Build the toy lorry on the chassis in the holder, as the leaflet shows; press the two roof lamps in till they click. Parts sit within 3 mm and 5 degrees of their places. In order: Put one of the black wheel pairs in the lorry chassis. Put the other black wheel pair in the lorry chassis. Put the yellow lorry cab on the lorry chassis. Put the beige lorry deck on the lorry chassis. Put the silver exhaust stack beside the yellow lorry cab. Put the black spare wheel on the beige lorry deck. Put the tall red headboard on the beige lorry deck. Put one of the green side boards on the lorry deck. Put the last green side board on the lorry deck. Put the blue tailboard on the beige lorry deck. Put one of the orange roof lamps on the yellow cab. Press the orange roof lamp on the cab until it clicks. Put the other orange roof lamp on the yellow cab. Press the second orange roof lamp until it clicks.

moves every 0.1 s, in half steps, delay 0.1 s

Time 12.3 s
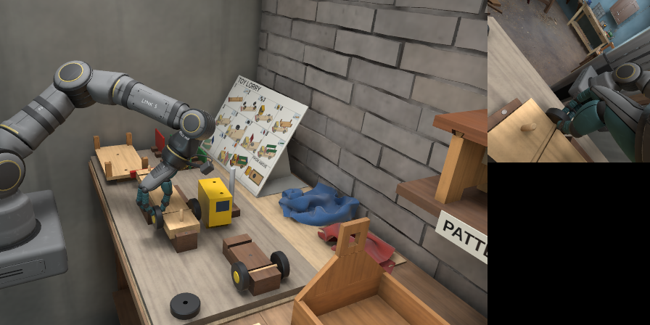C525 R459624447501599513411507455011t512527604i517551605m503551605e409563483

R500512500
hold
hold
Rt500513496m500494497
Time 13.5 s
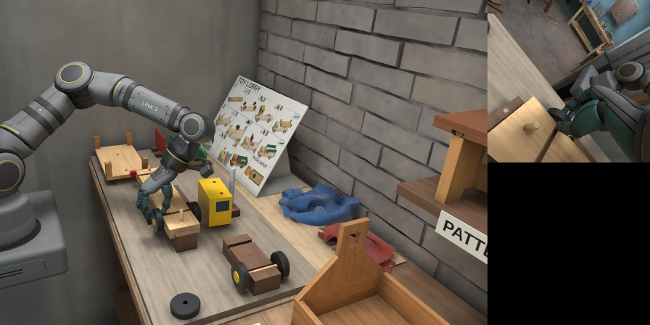C525 R459625447501599513411507455015t512525605i517552605m503552605e409564483

R506452496502492501500t500492500i500508500m500508500
R514452493502482501500t500492500i500508500m500509500
R525460489499470502500i500507500
R533470487501460503500
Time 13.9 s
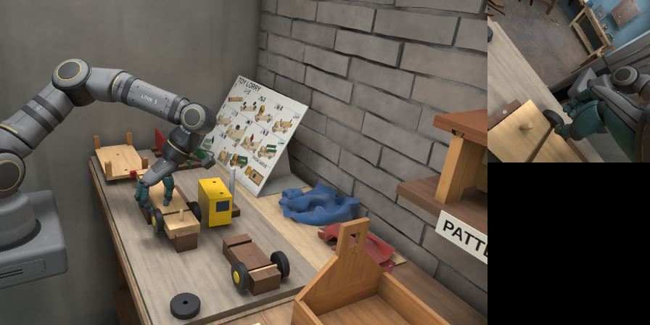C525 R460619447500599514413507451028t512519605i517559605m503559605e408562482

R539478483501452503500
R542484482502448501500
R542488482500448500500
R542492482500448500500
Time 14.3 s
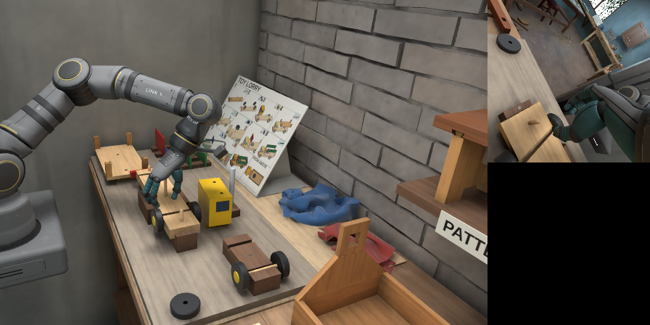C525 R465615444495599514427506432034t512516605i517563605m503563605e410561480

R541496484500448500500
R541498484502446501500i501500500
R541500484501448503500
R542502482499448502500
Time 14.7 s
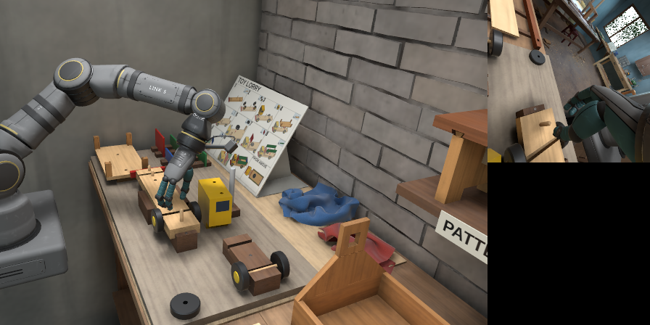C525 R471614442491599512449506414034t512516605i517563605m503563605e411561479

R543504485500448500500
R542504482500448500500
R541502484500448500500
R541502484500448500500
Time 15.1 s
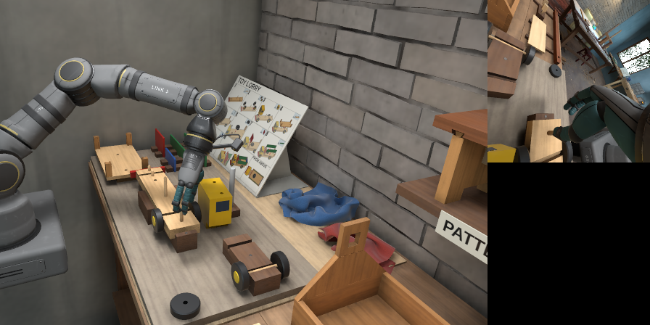C525 R478615439487599509479506402034t512516605i518563605m503563605e411560477

R541502484500446500500
R541504484499446502500
R541504484499448502500e500496496
R541504484499448502500
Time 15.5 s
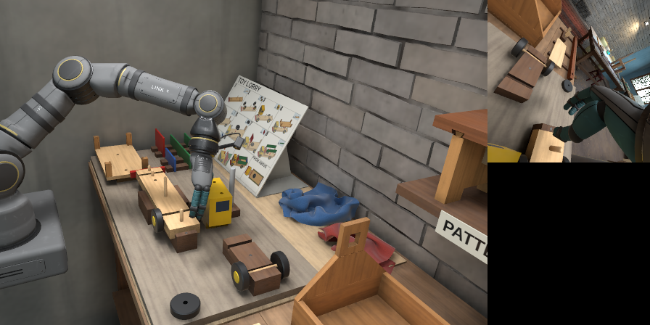C525 R484615436484599505504506400034t512516605i518563605m503563605e411559476

R541504484500448500500
R541504484500448500500
R541504484500448500500
R541502484498448499500
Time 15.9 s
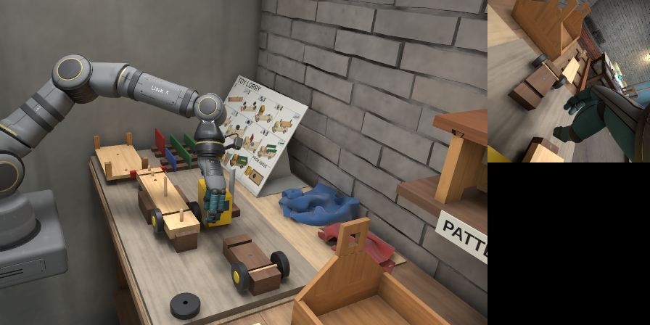C525 R490616433482598500532506405034t512516605i518563605m503563605e412558475

R539502483498446499500
R539504483498446499500
R539504483500448500500
R541504484500448500500
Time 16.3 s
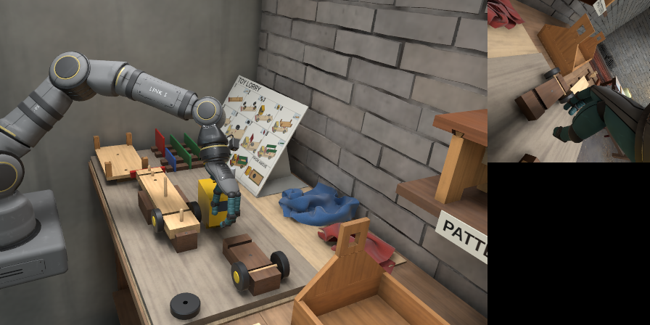C525 R497616430483598494561505421034t512516605i518563605m503563605e412555470

R541502484500448500500
R541502484498448499500
R539502483498448499500
R539504483498448499500
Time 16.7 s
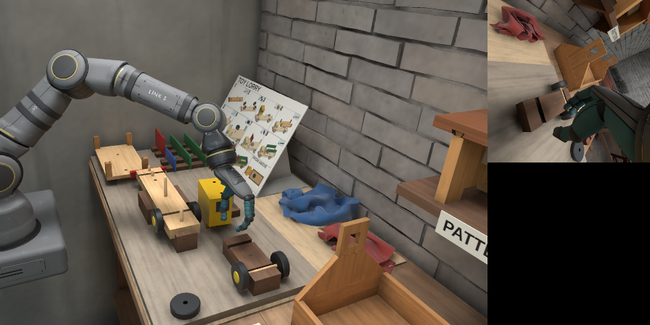C525 R503617428484598489579506438034t512516605i518563605m503563605e413553466

R539504483498448499500
R539502483498448499500
R539502483500448500500
R539502483501446498500
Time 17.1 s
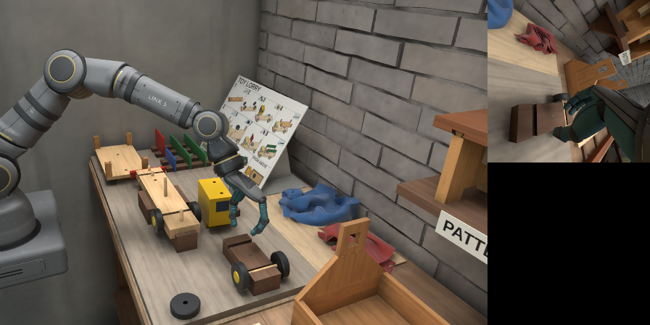C525 R509618425488598484593505463034t512516605i518563605m503563605e415552459

R539502483501446498500
R539502483499446497500
R539502483499448497500
R539504483498448499500
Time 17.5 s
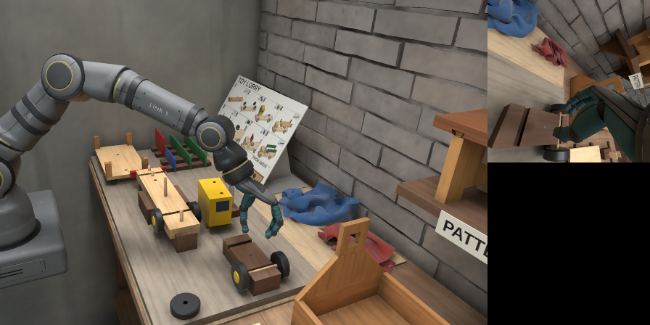C525 R515618423493598481600505491034t512516605i518563605m503563605e418552449

R537504482499448497500
R537504482499448497500
R535506481501450498500
R534508483501454498500
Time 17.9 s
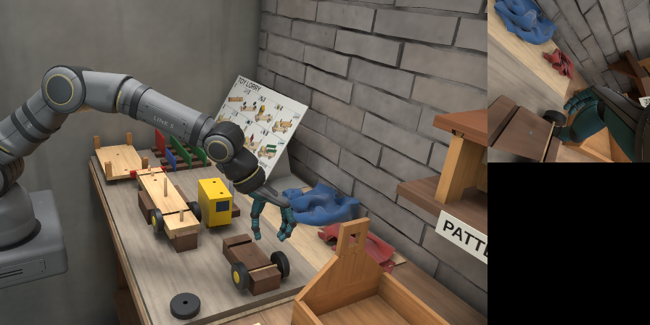C525 R522619420500598479598505520034t512516605i518563605m503563605e422555440

R526516486501464498500
R519520491501474498500
R511518496
hold
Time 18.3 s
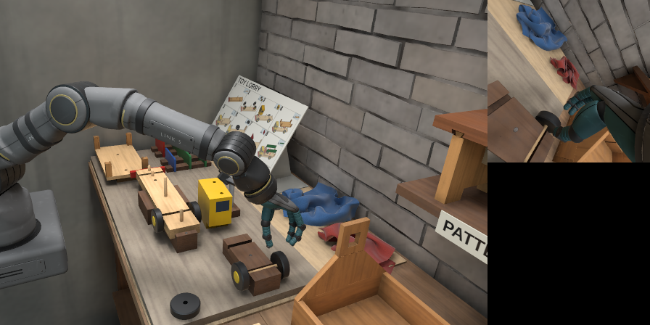C525 R526621418505598480591504541034t512516605i518563605m503563605e427561433

hold
R500500500
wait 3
R497508501t501506500i500495500m500495500
R497518501498500499500
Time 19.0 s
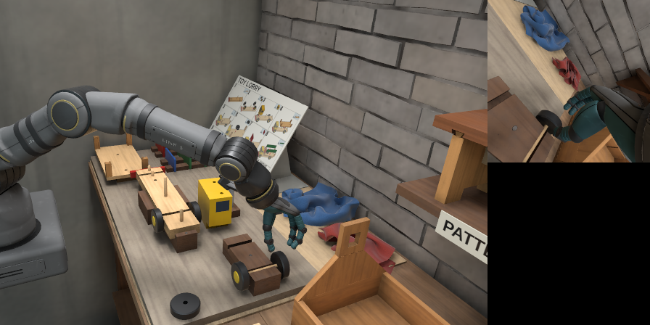C525 R527622417506598480590504543034t512516605i518563605m503563605e427563432

R497526501m500495500
R499528502t500505500i500495500m500495500
R499526502t500505500i500495500m500495500
R499520502i500495500m500495500
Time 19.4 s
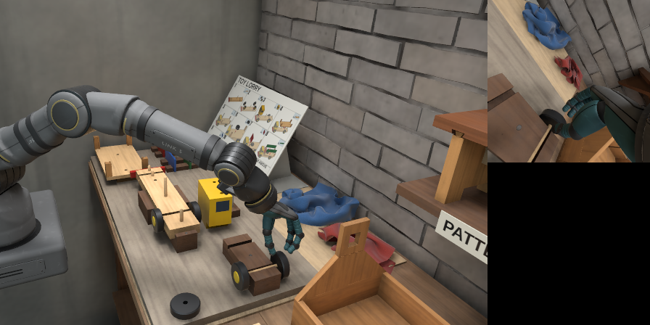C525 R527626418506598480590504543021t513523605i518556605m503556605e427563432

Rt500505500i500495500m500495500
R500504500t500505500i500495500m500495500
Rt499500500i500495500m500499500
Rt500505498i499497499m500499499
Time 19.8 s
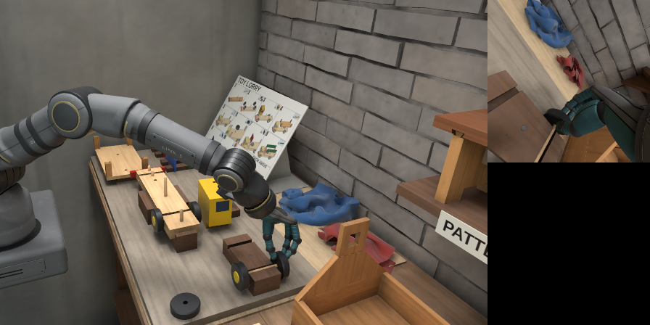C525 R527628418506598480590503543013t513526605i518552606m503552606e428563432

Rt501511496i499495497m500497498
Rt502516495i499493497m500496498
hold
hold
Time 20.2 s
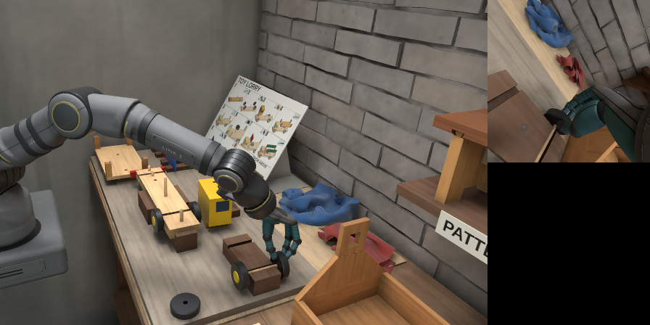C525 R527628418506598480590504543012t513527604i518551605m503552605e428563432

R500488500t501513496i500492497m501495498
R500474500
R499448502
R497430505
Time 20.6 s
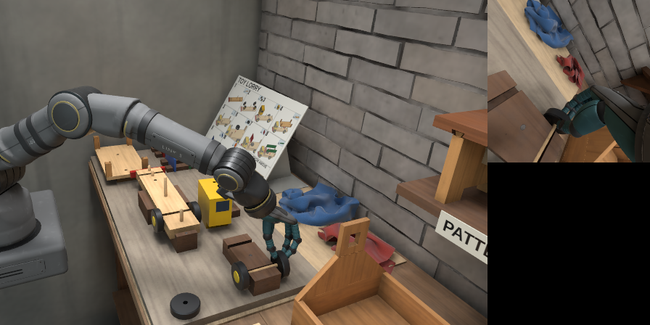C525 R527626418506598480590503543011t513527604i518551605m504552605e427562432

R487428518
R473436534502500501500
R452446559503500504500
R433452581505500504500
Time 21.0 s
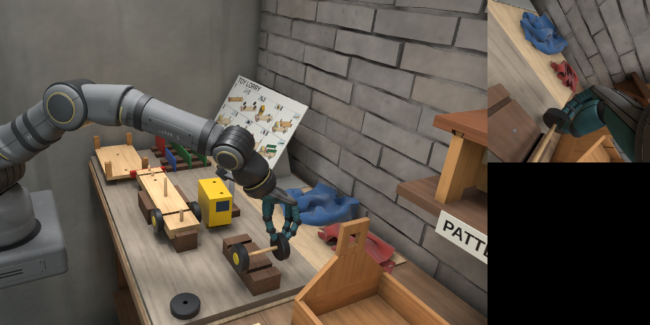C525 R524616421506598480590503543011t513527604i518551605m504552605e423556434

R420454600506500505500
R412454609507500503500
R411454611507498503500
R410454613507498503500
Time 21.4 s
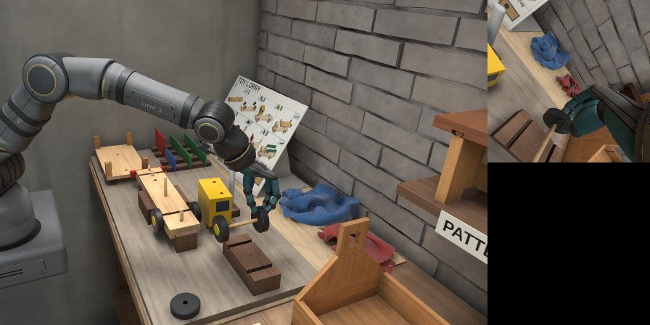C525 R514609434505598483590504543011t513527604i518551605m504552605e413547439

R407458614508500506500
R407462614508500506500
R407470615508500506500
R407474615506500505500
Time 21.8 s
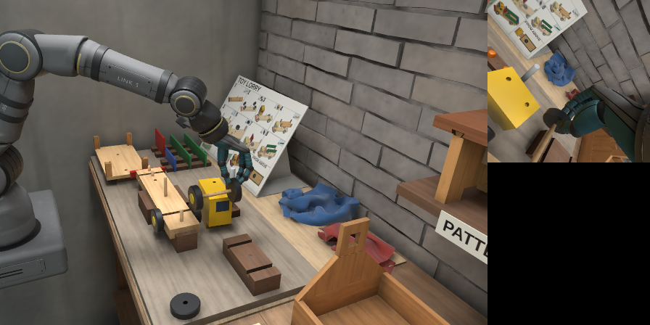C525 R499603452503599487590503544011t513527604i518551605m504552605e399539444

R407478615506500505500
R407482615506500505500
R408492616506500505500
R409504614507500503500
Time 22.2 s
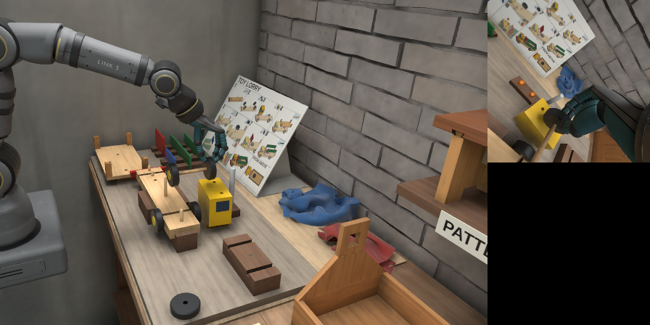C525 R485599470501600490590503544011t513527604i518551605m504552605e387536444

R410524613507500503500
R412538609507500503500
R413550607506500505500
R415552606506500505500
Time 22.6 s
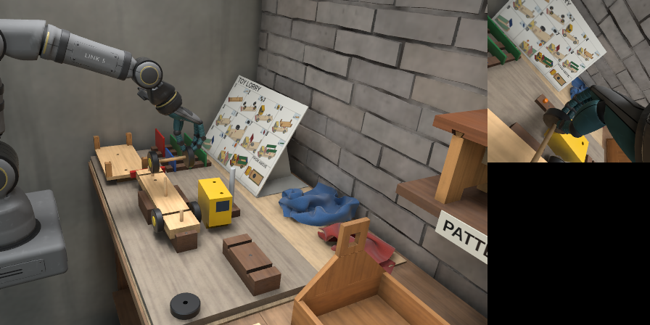C525 R470601488499600494590503544011t513527604i518551605m504552605e380535444

R423552594506500505500
R437548579
R458544553505498503500
R475538530
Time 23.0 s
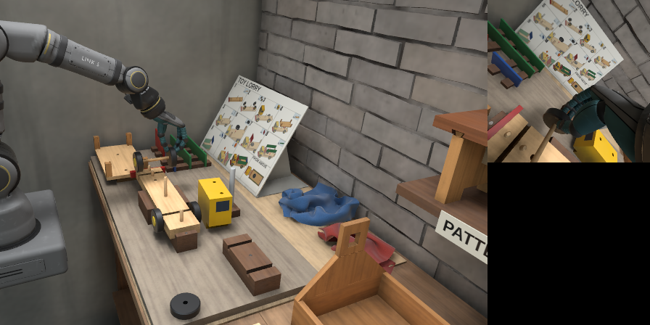C525 R456610505497600497590504544011t513527604i518551605m504552605e379535446

R490526513
R496514505
hold
hold
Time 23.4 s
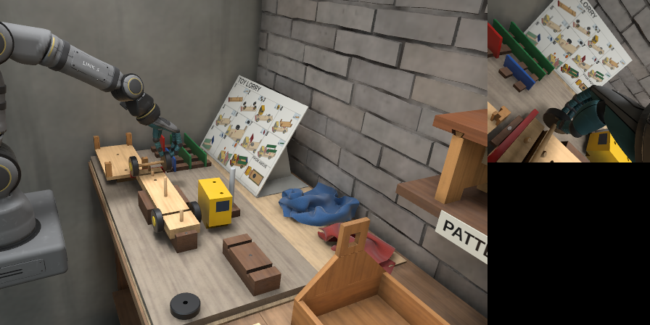C525 R454614508497600498589504544011t513527604i518551605m504552605e380535446

hold
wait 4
Rt502513496
hold
R503498499
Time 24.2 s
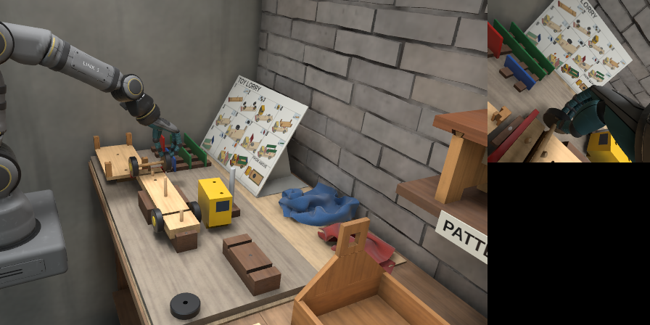C525 R454615508497600498589504545011t513527604i518551605m504552605e380535446

R505498498
hold
R503500499
hold
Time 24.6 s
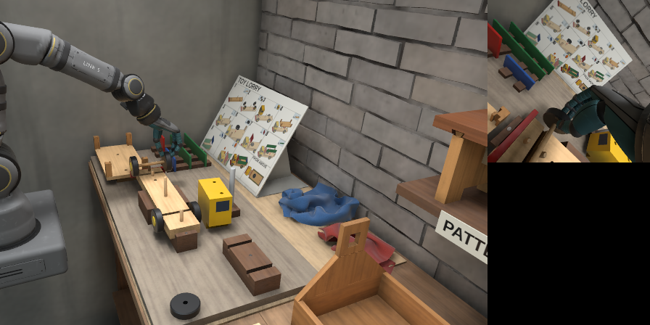C525 R454615508497600498589504544011t514527604i518551605m504551605e380535447

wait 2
R503500499
R503502499498500504500
R504506497498498504500
R504510497498498504500
R503512499
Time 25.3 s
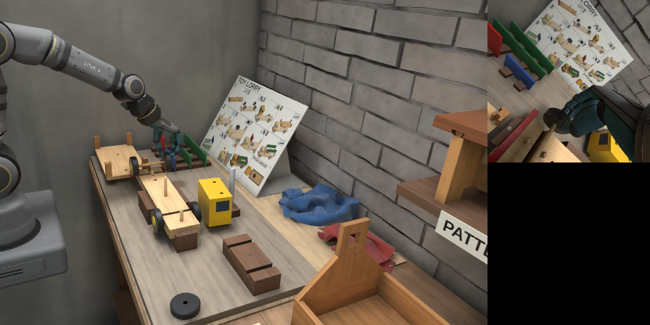C525 R454615508495600498589505545011t514527604i518551605m504551605e381535447

R503514499
R500514500
R501514498
R500514500
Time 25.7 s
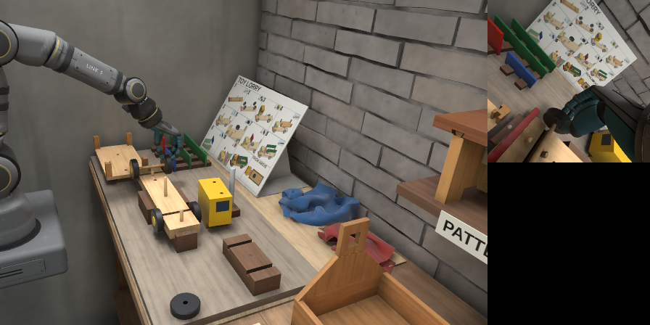C525 R455617508495600497589506545011t514527604i518551605m504551605e382535448

R503514499
R502514501
R501514498
R501514498
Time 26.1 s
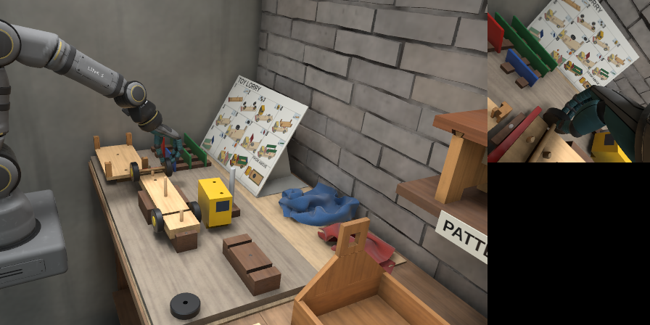C525 R455619508495600497589506545011t514527604i518551605m504551605e383535448

R501514498
R502512501
R502512501
R500512500
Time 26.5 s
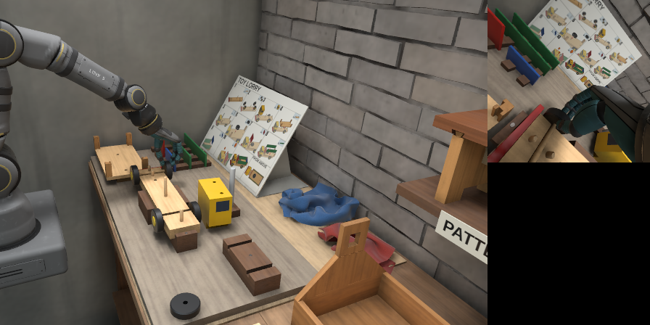C525 R455622508495600497589506545011t514527604i518551605m504551605e384535449

R501514498
R501514498
R503514499
R503512499
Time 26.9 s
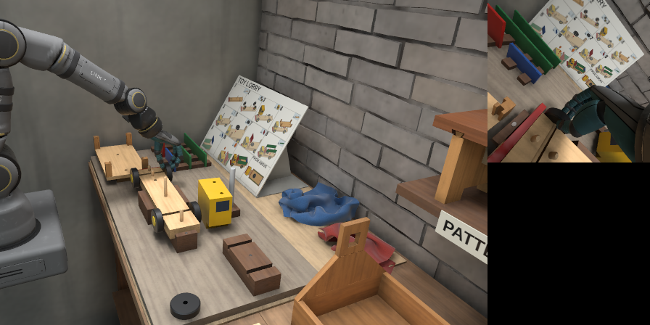C525 R455624508495600497589506545011t514527604i518551605m504551605e385536450

hold
hold
hold
R500500500t501510497i500495499m500497499
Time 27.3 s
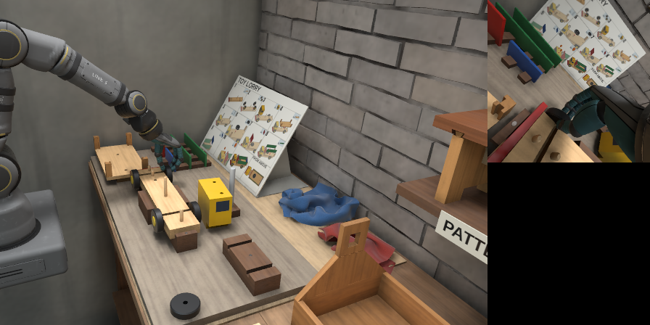C525 R455625508495600497589506545011t514527604i518551605m504551605e385536450

Rt500503499i500498500m500499500
R500498500t500499500i500501500m500501500
R501494498t500498500m500501500
R501482498t500498500i500502500m500502500
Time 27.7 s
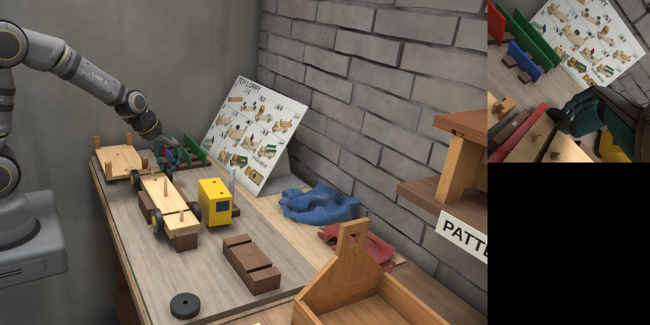C525 R455625508495600497589506545015t513525605i518553605m504553605e385536450

R504468497t500498500i500502500m500503500
R510454489502502501500t500494500i500506500m500506500
R523448475504502502500t500489500i500511500m500511500
R543448451506504501500t500485500i500516500m500515500
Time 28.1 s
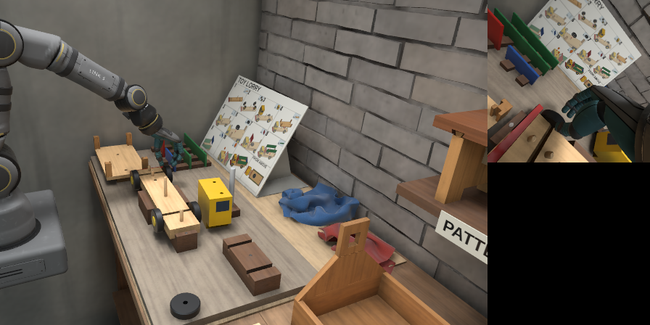C525 R455620507495600498589506545022t513522605i518556605m504557605e384535449

R562452429510506502500t499483500i500518500m500517500
R578452413513508501500t499482500i499519500m500518500
R586454405514508502500i499512500
R588454402514508502500
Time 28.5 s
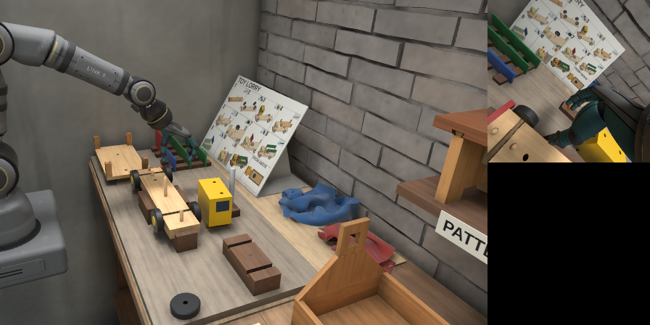C525 R466611495494600504591504542067t512500605i518580606m504579605e382535445

R589454400514508502500
R589456398514510502500t500499500
R589462398515510500500
R582478406515508500500
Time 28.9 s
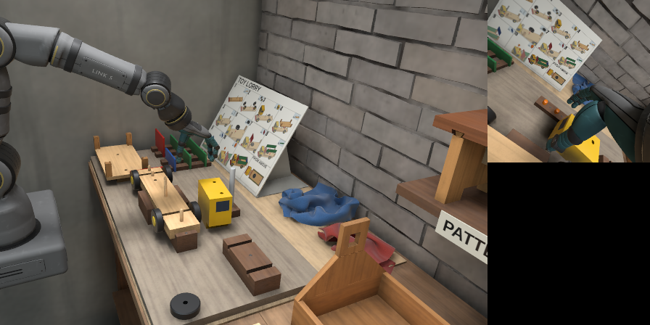C525 R480604479492599513593502537071t512497605i517581606m504581605e387536444

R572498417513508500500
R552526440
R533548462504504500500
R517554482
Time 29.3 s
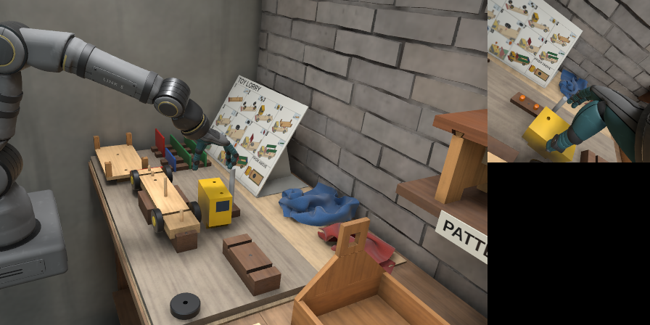C525 R490606469493598519594500534071t512497605i517581606m504581605e395538444

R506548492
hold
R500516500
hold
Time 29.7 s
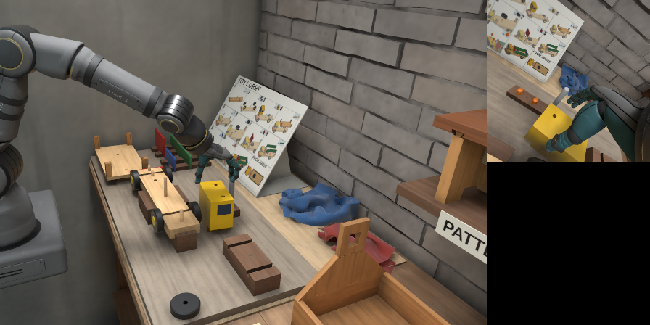C525 R490612468493598519594500534071t512497605i517581606m504581605e397538444

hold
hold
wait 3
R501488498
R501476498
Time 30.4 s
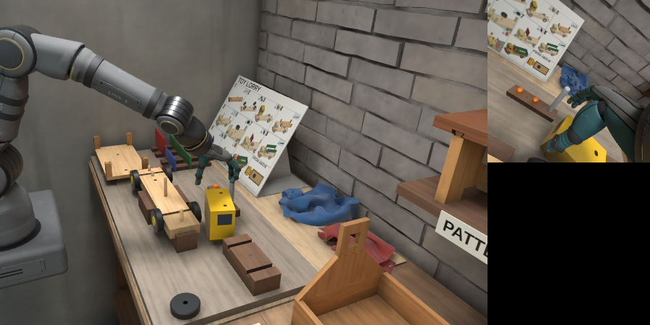C525 R490613468493598519594500534071t512497605i517581606m504581605e397539444

R503458495
R503448488496504498500
R508464473489508495500
R512490459483514494500
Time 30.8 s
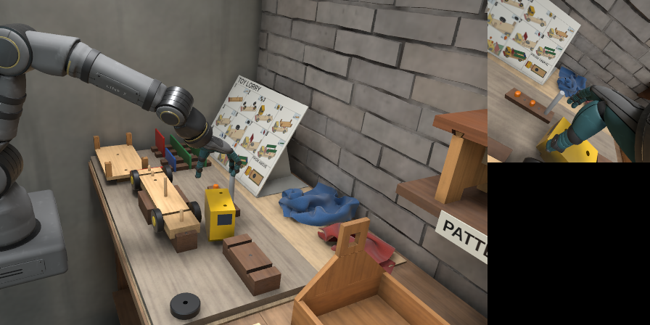C525 R491606466494598517595500532071t512497605i517581606m504581605e395538443

R516520446477518493500
R517536440475520493500
R515538449477516493500
R511532463482512496500
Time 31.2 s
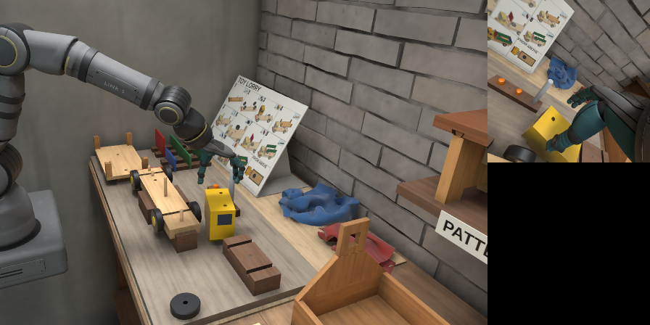C525 R493609458498600507597500524071t512497605i517581606m504581605e395538444

R506520478
R503512488
hold
hold
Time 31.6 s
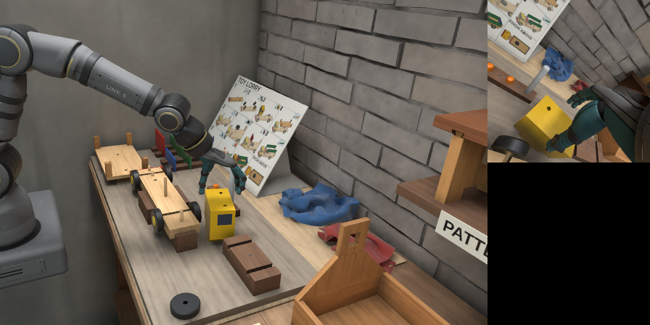C525 R494613454500600501598500520071t512497605i517581606m504581605e396538444

hold
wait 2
R502512501498502499500t500504500i500496500m500495500
R502528501
R500540500i500496500m500495500
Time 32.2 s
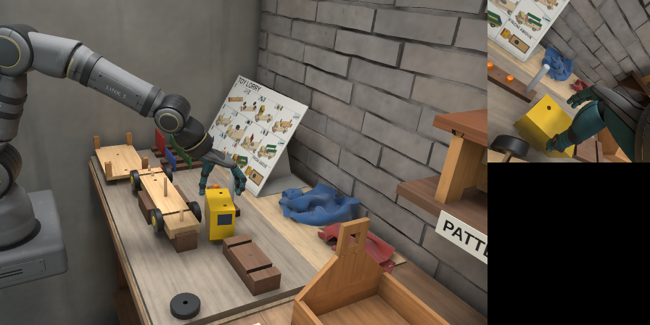C525 R494613454500600500598500520067t512499605i517579606m504579605e396538444

R500544500t500503500i500496500m500495500
R501538498t500503500i500496500m500495500
R501530498t500503500i500496500m500495500
Rt500503500i500496500m500495500
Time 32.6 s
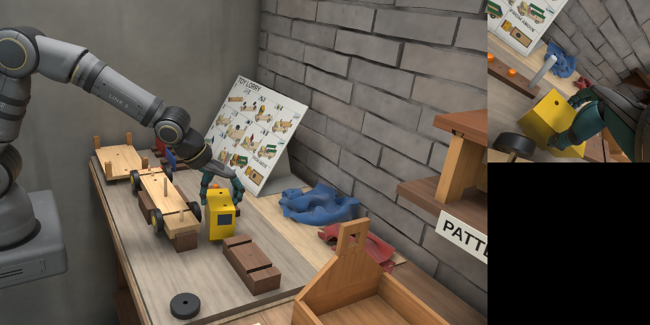C525 R494620454500600500598500519057t512503605i517574605m504572605e399539445

R500508500t500503500i500496500m500495500
Rt500503500i500496500m499500500
Rt500498500i500496500
Rt501506500m500497500
Rt501515499i500491499m500493499
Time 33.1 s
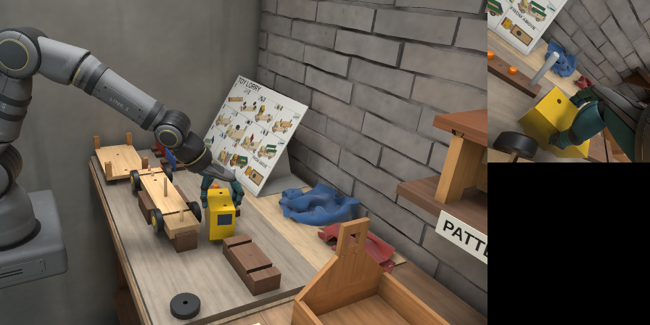C525 R494621454500600500598500519054t512505605i517571605m503572605e399539445

Rt501523498i500486499m500491499
hold
Rt501522497i500484498m500490498
hold
hold
Ri500485498
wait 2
R500490500
R497476501
R496446503500498500500
